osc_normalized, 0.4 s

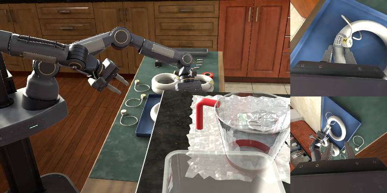R 418 363 244, 3 68 -73, -20 -71 -68, 34. L 447 693 30, 56 -29 -77, -42 -91 3, 33. Camera 1408 -173 824, -73 47 -49, 57 82 -6

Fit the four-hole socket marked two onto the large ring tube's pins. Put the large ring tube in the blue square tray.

[-0.001, -0.002, 0.001, 0.000, 0.000, 0.000, 0.38, 0.003, 0.003, -0.056, -0.006, 0.010, 0.000, 1.00]
